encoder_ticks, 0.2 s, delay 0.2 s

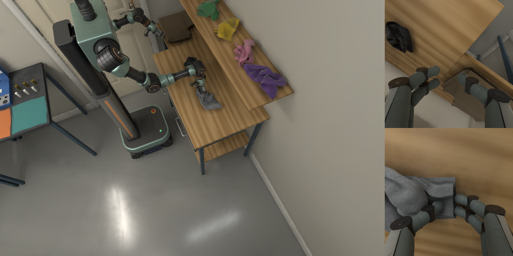R joints 23 -3 69 -5 -91 -103, 541 -221 818, 1 -3 -100, -25 97 -3, 19, tips 0 -19 145, 12 18 146, -12 16 146. L joints -18 29 132 27 -79 -40, 420 273 952, 48 -13 -87, -41 84 -35, 28, tips 0 23 145, 12 -22 146, -12 -22 146. Torso joints 806. Base. Camera 211 -1122 2148, 11 43 -90, 93 -36 -6
2306,2015,2836,1996,1009,873,19,0,-19,145,12,18,146,-12,16,146,1842,2378,3545,2351,1153,1589,28,0,23,145,12,-22,146,-12,-22,146,806,0,0,2048

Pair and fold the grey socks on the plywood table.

2310,2023,2826,2006,1013,871,7,0,-12,145,12,12,146,-12,9,147,1843,2377,3544,2350,1151,1588,28,0,23,145,12,-23,146,-12,-23,146,806,0,0,2048
